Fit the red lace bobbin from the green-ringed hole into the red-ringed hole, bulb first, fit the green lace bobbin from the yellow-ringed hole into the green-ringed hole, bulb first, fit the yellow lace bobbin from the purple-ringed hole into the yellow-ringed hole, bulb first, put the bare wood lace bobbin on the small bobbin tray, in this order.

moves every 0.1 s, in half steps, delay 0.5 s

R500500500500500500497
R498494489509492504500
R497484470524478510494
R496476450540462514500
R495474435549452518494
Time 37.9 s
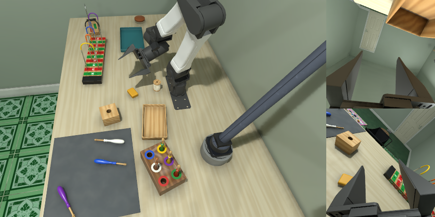C553 R467630393419525446445435553075 L480629233404525491513514402075

R500478422551444520500
R506480417550442522495
R510482416552440525500
R513482419551442529494
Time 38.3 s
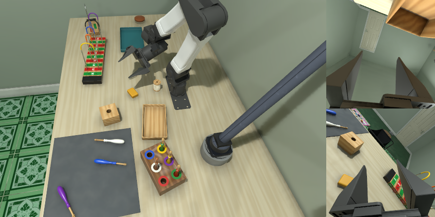C553 R467628388426529439442427536067 L480629233404525491513514402075

R519484420546440532500
R523482423541442535495
R526484426538442538500
R528486425535440541494
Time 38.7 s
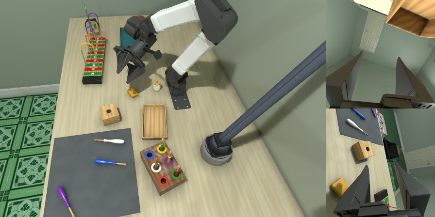C553 R468625374445540427447415494056 L480629233404525491513514402075

R528490425532440545500
R526492426530440548494
R528492426525440551500
R532490427520440552495
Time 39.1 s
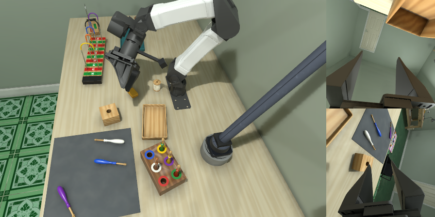C553 R474623357468554422481416449045 L480629233404525491513514402075

R541488425516440553500
R545486422512442554497
R555490425505442555500
R566494430501440556500
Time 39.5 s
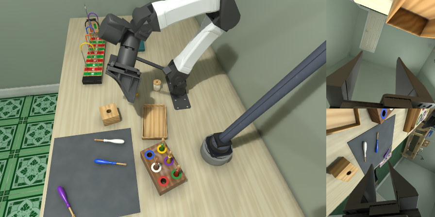C553 R481623345483562423523427436033 L480629233404525491513514402075

R575496438500440553500
R583496438495440554500
R578500443495446548500
R572508449498452543497
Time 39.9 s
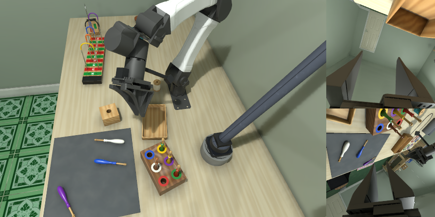C553 R493622330494566425574453453025 L480629233404525491513514402075

R556514462500462533497
R542506471498472526500
R526496479496482518500
R510494486
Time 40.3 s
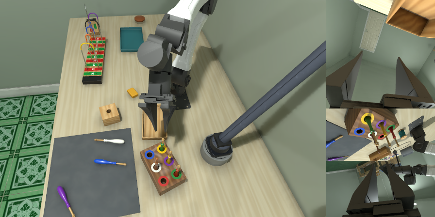C553 R507622320502564423596479484025 L480629233404525491513514402075

hold
hold
R499492487
R496504472499502498500
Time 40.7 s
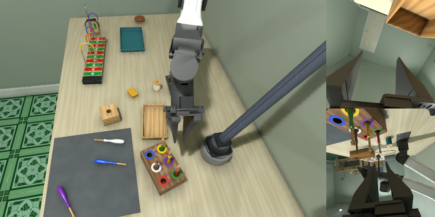C553 R518623314507564424600499509022 L480629233404525491513514402075

R494518455499504494500
R493528443500504492500
R492530440498504491500
R492534449499504494500
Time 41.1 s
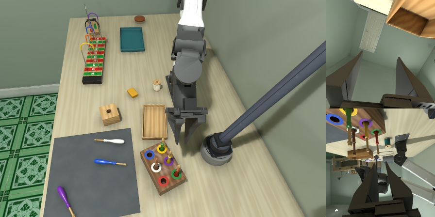C553 R518624314508565424600500510022 L480629233404525491513514402075

R492538463501502494500
R496532474
R500522482496500499500
R502516490
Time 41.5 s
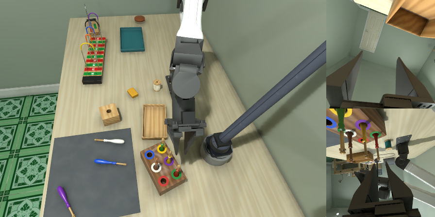C553 R518629307509566426600496508022 L480629233404525491513514402075

hold
R502514500
R504512501502500499478
hold
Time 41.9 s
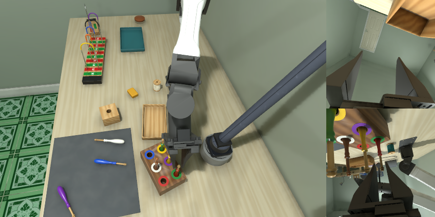C553 R517636301509567426600494507022 L480629233404525491513514402075

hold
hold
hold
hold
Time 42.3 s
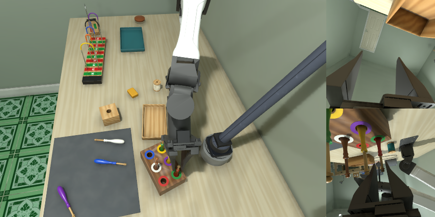C553 R517636300509566425600494507021 L480629233404525491513514402075

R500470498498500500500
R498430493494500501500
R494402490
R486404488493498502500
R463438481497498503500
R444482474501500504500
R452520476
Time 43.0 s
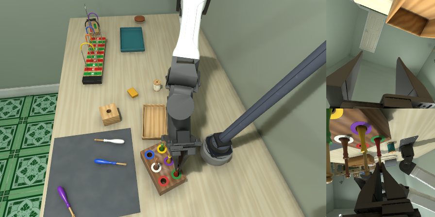C553 R517634300509566425600494507007 L480629233404525491513514402075

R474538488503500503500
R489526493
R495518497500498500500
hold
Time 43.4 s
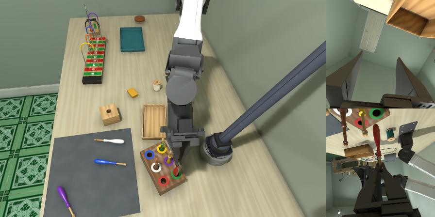C553 R512621298508564424600496508007 L480629233404525491513514402075

hold
R497522503504498499500
R497532503506498499500
R497538503
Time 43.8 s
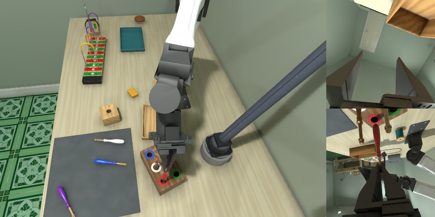C553 R508625295507565424600498507007 L480629233404525491513514402075

R498540501
R498542501
R499550504
R499550504
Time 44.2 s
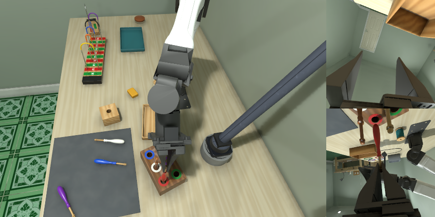C553 R507626295507566425600497507007 L480629233404525491513514402075

R497542503
R497528503502500500500
hold
hold
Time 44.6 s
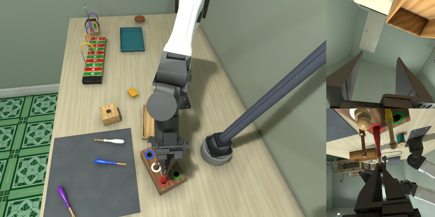C553 R507632295508566425600497508007 L480629233404525491513514402075

hold
R499516506504500501516
hold
R497514505
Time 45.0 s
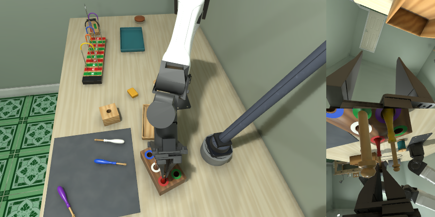C553 R508636295508566425600497508007 L480629233404525491513514402075

hold
R499492506500500500500
R498450508496500501500
R499432529
R502438560494500501500
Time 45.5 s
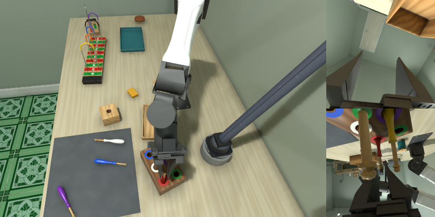C553 R508636295508566425600497508023 L480629233404525491513514402075

R504462587492500498500
R506486604493500496500
R506504602497500495500
R504512594499500494500
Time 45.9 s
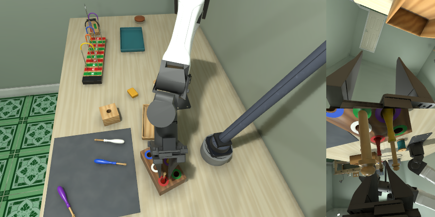C553 R508633296508566425600497508023 L480629233404525491513514402075

R505510575
R502508558501500496500
R504508536501498496500
R503508521
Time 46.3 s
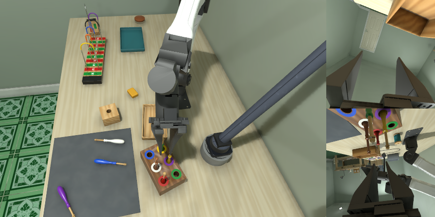C553 R508625309508562422600497507023 L480629233404525491513514402075

hold
hold
R504508507502500499500
hold
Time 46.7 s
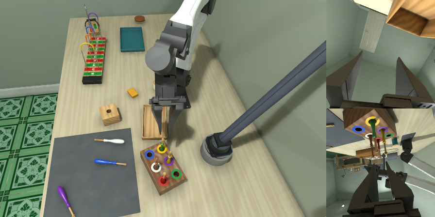C553 R507626324509560420600495507023 L480629233404525491513514402075

hold
R502530499505500497500
R502550490507500496500
R499558487
R499550485
R499536487
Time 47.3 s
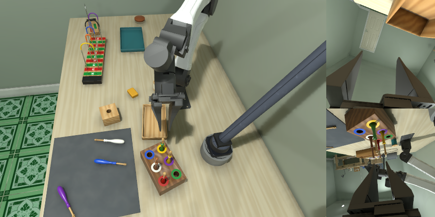C553 R507626325509560420600494507023 L480629233404525491513514402075

R500526490
R499518496
hold
hold
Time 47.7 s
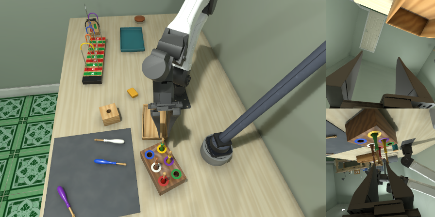C553 R507633323511562422599492507023 L480629233404525491513514402075

R500508500502502500477
R500508500
hold
R502506500500500500500
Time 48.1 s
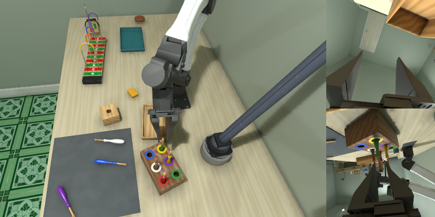C553 R507637321511562422599492508023 L480629233404525491513514402075

hold
hold
R501472496498500501500
R499440494495500503500
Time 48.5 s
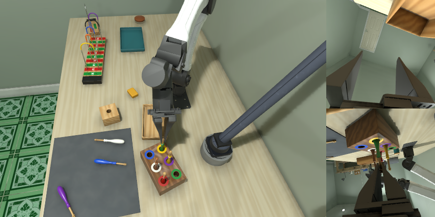C553 R507637321510562422599493507007 L480629233404525491513514402075

R500414492
R507414489
R534440477500502502500
R560472463504502501500
R563494443506500499500
R539502425506500499500
R508502414
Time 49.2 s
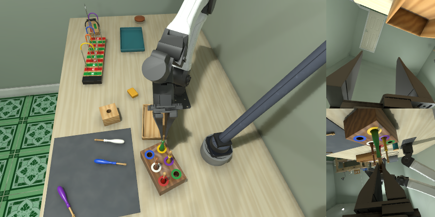C553 R507629321510561422599493508007 L480629233404525491513514402075

R487500417
R484512445498500501500
R490524473500498500500
R494520490
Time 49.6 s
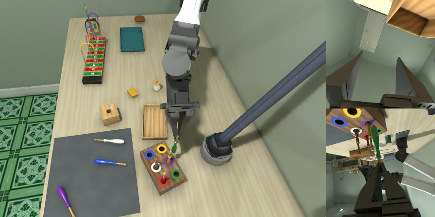C553 R518623313510564424599493508007 L480629233404525491513514402075

hold
R498512500500500500500
hold
hold
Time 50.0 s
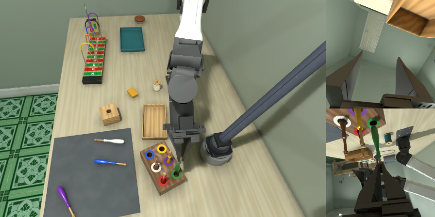C553 R517626302510565425599493507007 L480629233404525491513514402075

R504518499
R510528500502502500500
R508536502
R506536499
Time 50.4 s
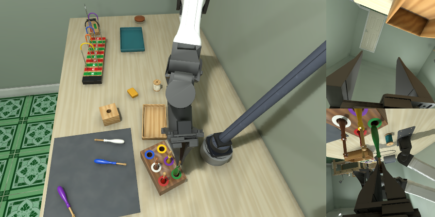C553 R517627301511565424599493508007 L479629233404525491513514402075

R502540500
R500542500
R500540500
R500534500500500500500
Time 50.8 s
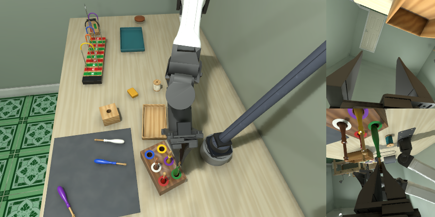C553 R517630301510565425599493507007 L480629233404525491513514402075

R500522500
hold
hold
R500510508502500499500
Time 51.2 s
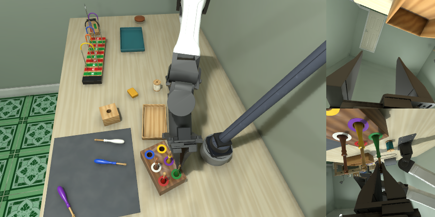C553 R518636301510565425599493507007 L480629233404525491513514402075

R498500510500500500515
R500496510498500500500
R500492510
R499468506498500501500
R497446505496500501500
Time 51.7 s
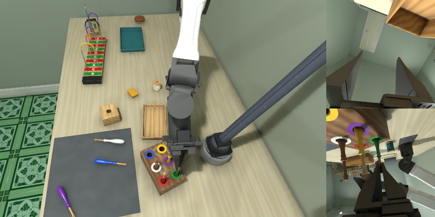C553 R518637300510563423600493507007 L480629233404525491513514402075

R492442525496502501500
R486454548498504501500
R483472562498506501500
R481492561498508500500
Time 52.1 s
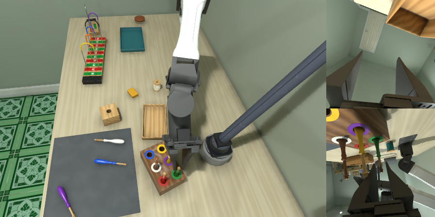C553 R517636301510563423600493507022 L480629233404525491513514402075

R485508554502506499500
R488514542504504499500
R496510526
hold
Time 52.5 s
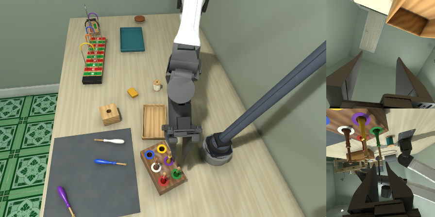C553 R516628305508562422600494506022 L480629233404525491513514402075

R502506511502500499500
hold
R502510507
R503528497505500497500
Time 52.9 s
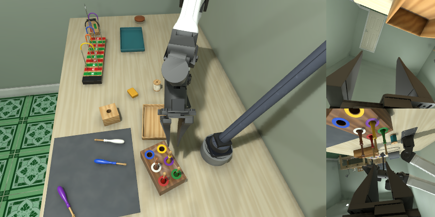C553 R512626314504560420600494501022 L480629233404525491513514402075

R503546486
R500552482
R499548485
R499536487
R498528489
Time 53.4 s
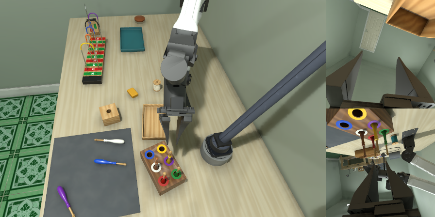C553 R512627314504561420600494500022 L480629233404525491513514402075

R499518494500500500500
hold
hold
R500508500500500500478
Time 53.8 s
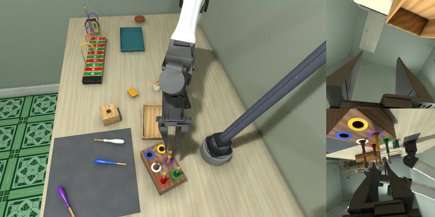C553 R512634311504562421600493500022 L480629233404525491513514402075

hold
R502508500
hold
hold
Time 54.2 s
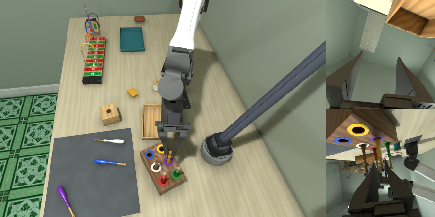C553 R512636310504561421600494500022 L480629233404525491513514402075

hold
R501472496498500501500
R499436494494500501500
R494408499493500502500
R491406510
R482444541497500503500
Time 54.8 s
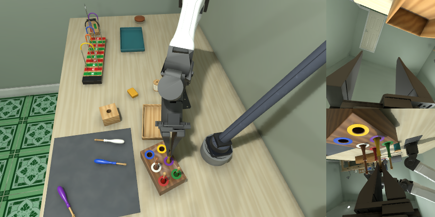C553 R512636310504561421600494500007 L480629233404525491513514402075

R473486568501500502500
R478512558501500502500
R490524535500498502500
R499524514
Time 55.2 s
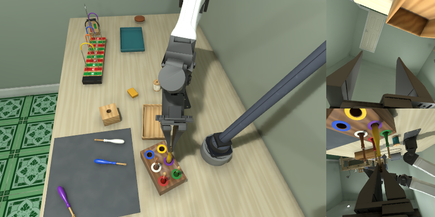C553 R511625311504560420600494500007 L480629233404525491513514402075

R499514506
hold
hold
hold
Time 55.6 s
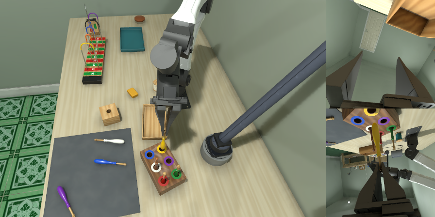C553 R507624320502560420600496500007 L480629233404525491513514402075

hold
hold
R500516502500500498500
R499530504503500497500
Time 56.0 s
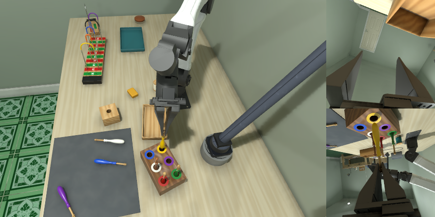C553 R506625321502560420600496500007 L480629233404525491513514402075

R499538506
R501536502
R501540502
R501546502502498499500
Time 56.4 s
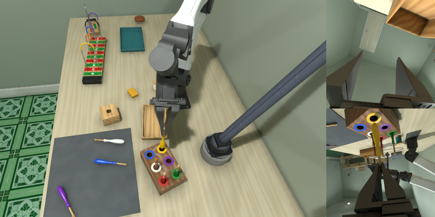C553 R506625321502560420600496500007 L480629233404525491513514402075

R501544502
R500536502
R500524502500500500500
hold
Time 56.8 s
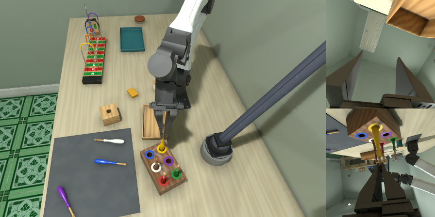C553 R506631321503561421600495500007 L480629233404525491513514402075

hold
hold
R502516507504500499516
hold
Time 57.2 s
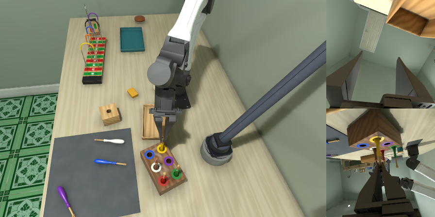C553 R506636321503560420600495500007 L480629233404525491513514402075

hold
hold
R501496504500500500500
R498460501498500501500
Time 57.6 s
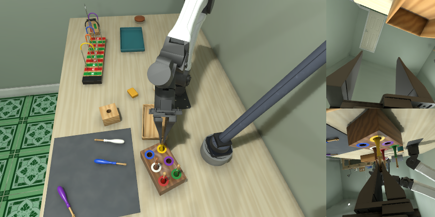C553 R506637320503560420600495500020 L480629233404525491513514402075

R494440492
R486438472499500498500
R480456456
R474476444499500498500
R478488447497500497500
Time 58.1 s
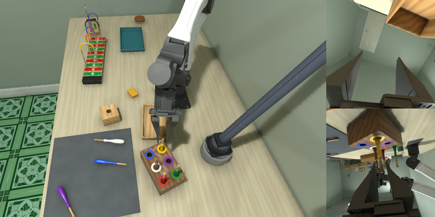C553 R506635321503561420600495500023 L480629233404525491513514402075

R479492458
R486490472
hold
hold
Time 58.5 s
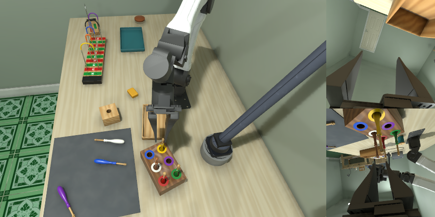C553 R504627315503560420600494500023 L480629233404525491513514402075

hold
R501514486498500500500
R506538483500500498500
R506548483502500499500
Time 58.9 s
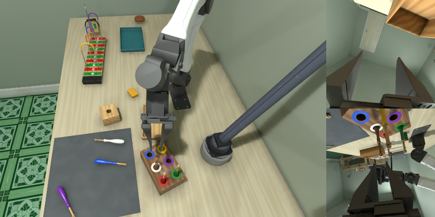C553 R501627310504560420600493500023 L480629233404525491513514402075

R508544485
R505536487500500500500
R504530491
R503522497
hold
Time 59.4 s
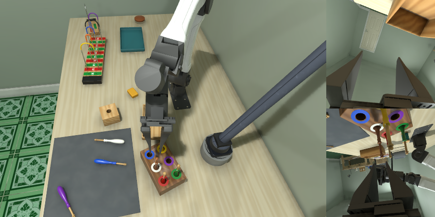C553 R502631307504560420600493500023 L480629233404525491513514402075

hold
R500510500500502500477
hold
hold
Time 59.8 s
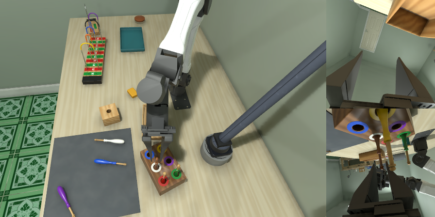C553 R502636305505560420600493500023 L480629233404525491513514402075

hold
hold
hold
R500474498498500501500
